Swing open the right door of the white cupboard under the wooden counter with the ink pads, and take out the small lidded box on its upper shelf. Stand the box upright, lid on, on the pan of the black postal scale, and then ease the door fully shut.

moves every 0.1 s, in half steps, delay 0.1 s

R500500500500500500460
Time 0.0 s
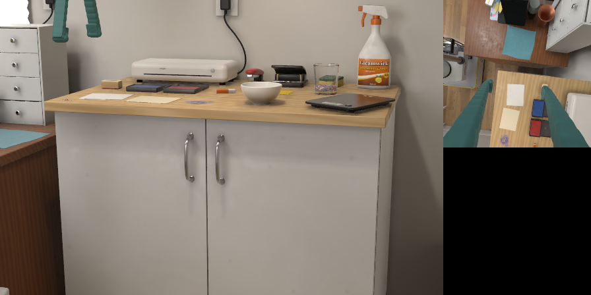C513 R388540801500600500529500596190e354466682

R510502497500504500460
R526504494500508502460
R551508486502514504500
R575514482502522504460
R590518475502528506460
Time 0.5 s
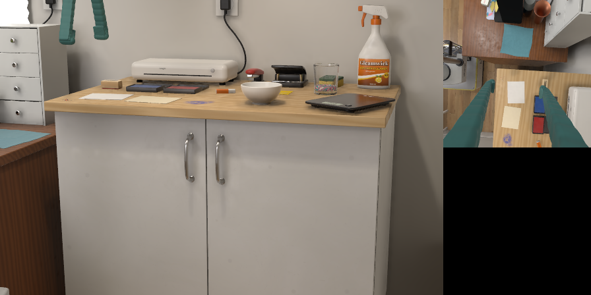C513 R398541799498600501539500592166e359466680

R598524470502530506460
R601524462504532506460
R599524458504532504460
R596526452504534504460
R592528446506534503460
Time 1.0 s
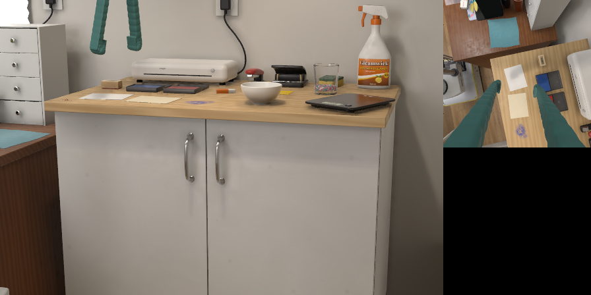C513 R424548790492600506564501577121e372465673

R589528437506532503460
R583528431506532503460
R576530426508532503460
R570528418508532503466
R561530413508530503500
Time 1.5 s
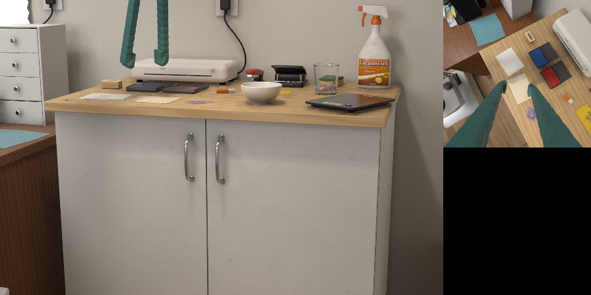C513 R446556771488598516583501555076e377459655

R553532409508528501500
R544530404508528501500
R538530401508526501500
R536534401508524501500
R534534399508524501500
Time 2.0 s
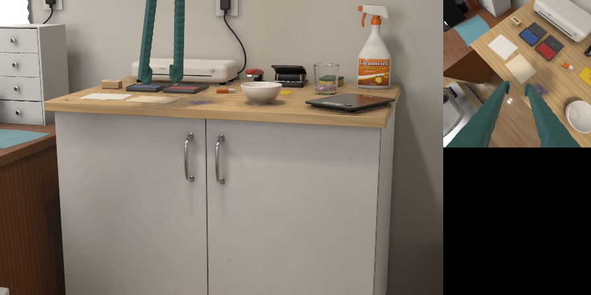C513 R458565747489595529594501533060e372452633

R536542403508526501500
R539548409508528499500
R545554416508528499500
R550562424506528500500
R555572435506528500500
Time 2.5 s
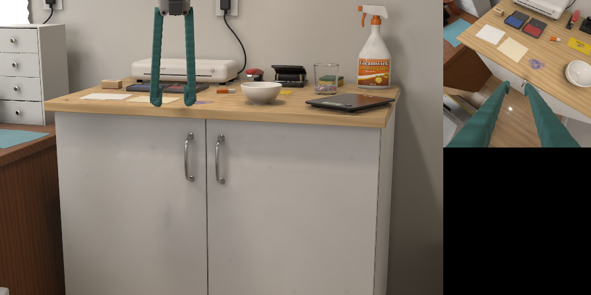C513 R469579723495591541600501509060e367448618

R558578449506528498500
R563584465506526498500
R564586479504526498500
R562584493504524498500
R556576501502520496500
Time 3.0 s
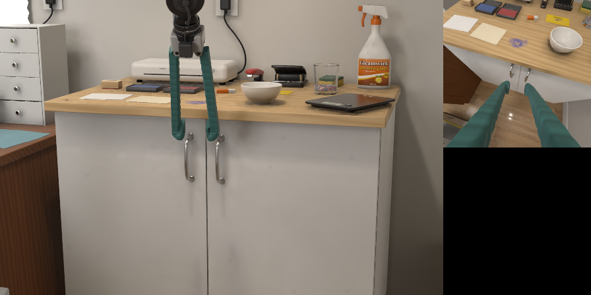C513 R486600715505588547599502486060e375450618

R543562507502516496500
R529540508
R516520505500506496500
hold
hold
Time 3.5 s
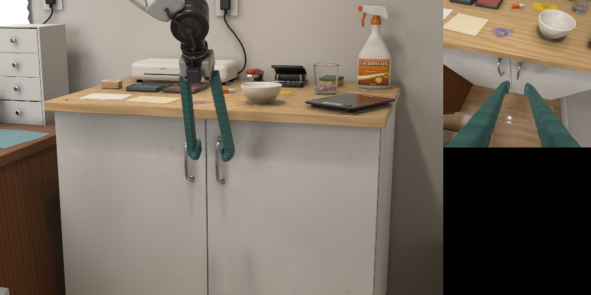C513 R493610717510587547598500478060e381452620

hold
R500502502500500500474
R501512510
R504524522498500500500
R505538538496500500500
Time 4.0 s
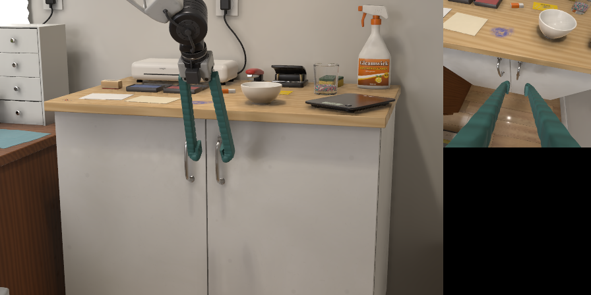C513 R493612719511588547598500478053e383453622

R508548548496500502500
R511550555
R513544555498500500500
R508532548
R507520536
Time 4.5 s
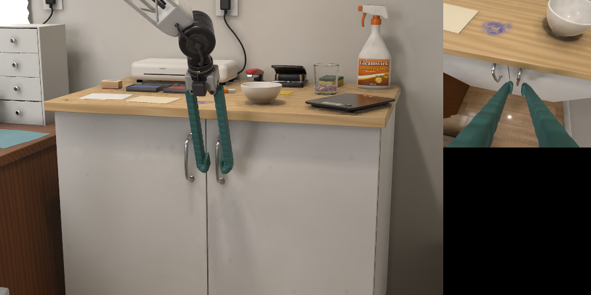C513 R495624732509590543598500478034e393458633

R503508518
R502504506
hold
hold
hold
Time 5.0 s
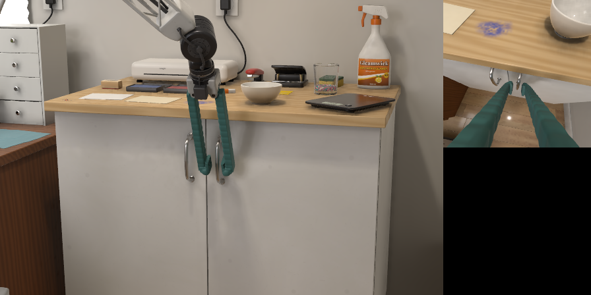C513 R496625735510589544598500478034e394459634

R500498500500500500466
hold
hold
hold
hold
hold
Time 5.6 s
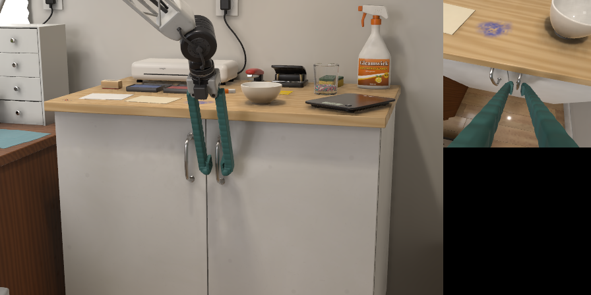C513 R496625735510589544598500478022e394459634

hold
hold
R498500500
hold
R496500494
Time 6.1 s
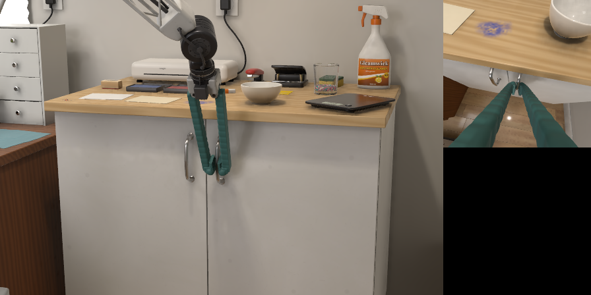C513 R496625735510589544598500478010e394459634

R495500486
R492500471500498500500
R490500457500496500500
R487500437500494500500
R487500419498492500500
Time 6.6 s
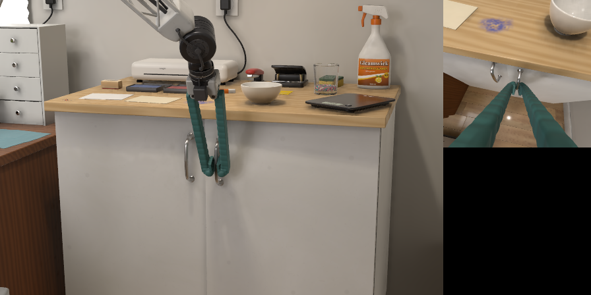C513 R495625728509589545598500481010e392457630

R490500406498490500500
R494500396498490500500
R499500394498490500500
R505500393496490500500
R511500395496490500500
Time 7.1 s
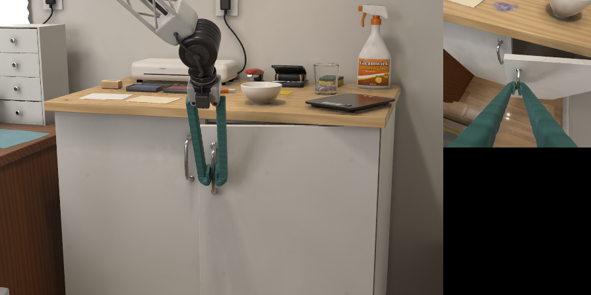C513 R494625703504588547600500491010e393456618

R515500394496490498500
R522500396496490498500
R526500398496490498500
R532500399498490498500
R538500401498492498500
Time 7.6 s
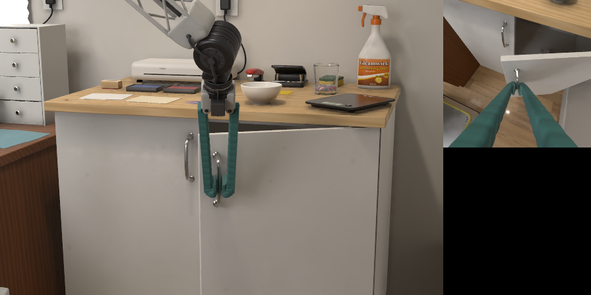C513 R500625676498589546600501502010e399457608

R542500402498492498500
R548500404496490498500
R553502407496490496500
R557502411498490496500
R561502415498490496500
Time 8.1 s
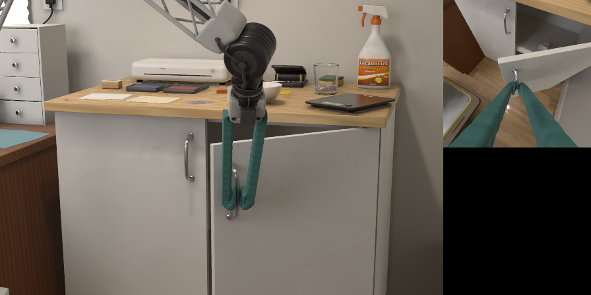C513 R512625651494589546599501512010e412463599

R567502414498490498500
R572502420498492498500
R576502424500492496500
R578502427500492496500
R583502431500490496500
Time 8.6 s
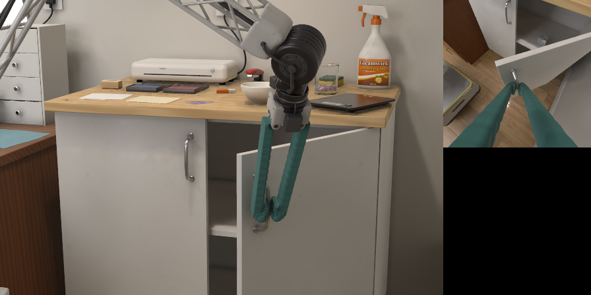C513 R530625630489589545598501522010e430474589

R583502437498490496500
R584502445500492496500
R578502453500494496500
R567502462500496496500
R552502474500496494500
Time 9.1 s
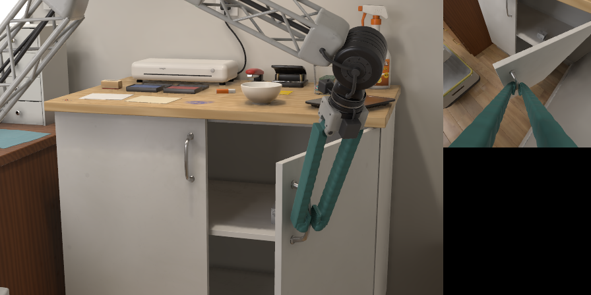C513 R551625615484589543595502531010e449489583

R541502481
R525502488500500496500
R512502495
hold
hold
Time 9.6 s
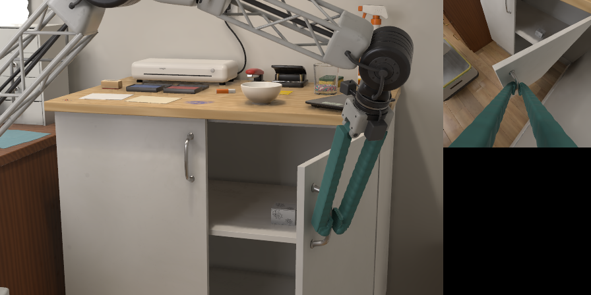C513 R558625611485589543594500533010e453493582

R500502500500500500500
hold
hold
R506502498500500500540
R513502491500500500540
R518498480500500500540
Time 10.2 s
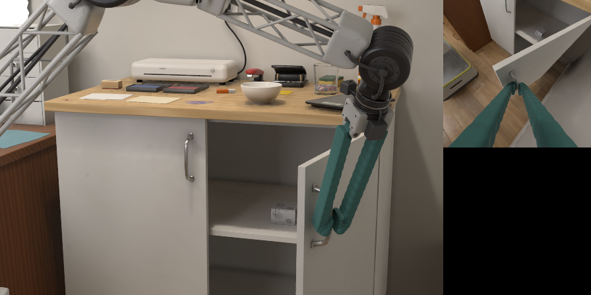C513 R559625611485589543594500533010e454494581

R521494468500502500540
R525484442500504500540
R530476423502506498540
R531474409502510500540
R521476408504516500540
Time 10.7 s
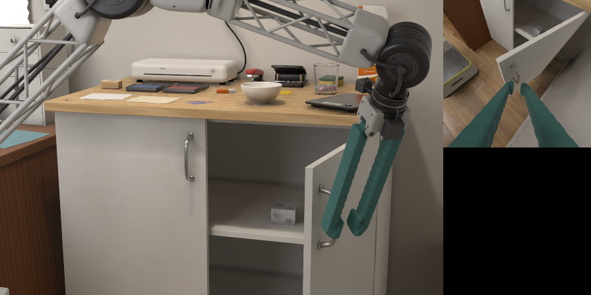C513 R566622597486589544595500531037e458499572

R477484434506520502540
R429488468508520501540
R402492502506516502540
R393498519506514502540
R392502527504512502533
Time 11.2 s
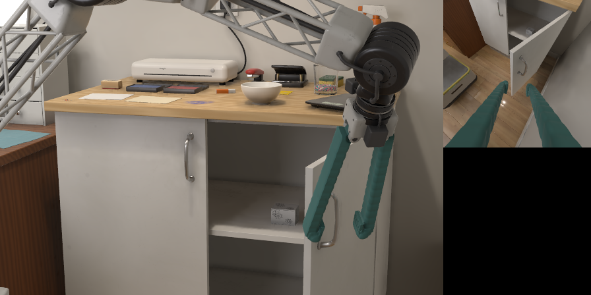C513 R553619587493585552599500515082e441485566

R394502525504512502500
R396502531506510503500
R399506536506510503500
R406510550508512503500
R413510561510512503500
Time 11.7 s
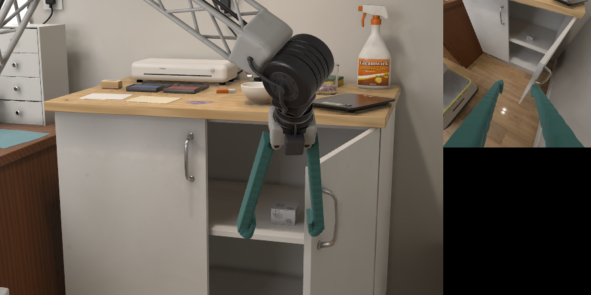C513 R525620595500582558600499502110e417468569

R428516576510512503500
R443518589510510503500
R464522597512508501500
R480524602514508501500
R497524605514508501500
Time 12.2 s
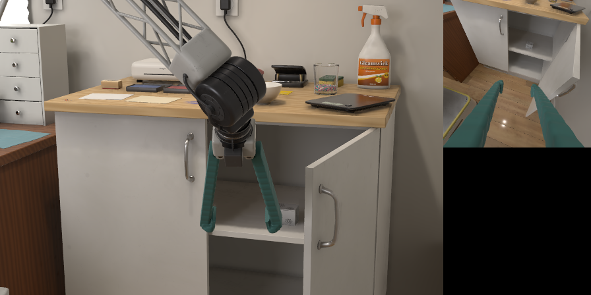C513 R510625617506575566600499491110e409463576

R509524606514508499500
R519526605512506499500
R523526605512506499500
R527524604514506497500
R529524604514506497500
